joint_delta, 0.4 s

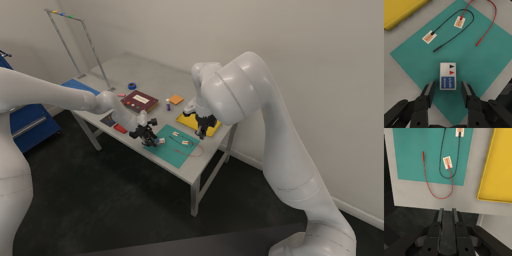R joints 48 43 45 85 -32 65 59, 543 -124 121, 0 0 -100, 83 -55 0, 16. L joints -8 55 -27 85 -12 39 87, 611 117 30, 3 -49 -87, -100 -9 1, 48. Camera 23 -10 742, 67 -8 -74, -12 -99 0

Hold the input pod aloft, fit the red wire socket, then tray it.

L500500500500500499500460
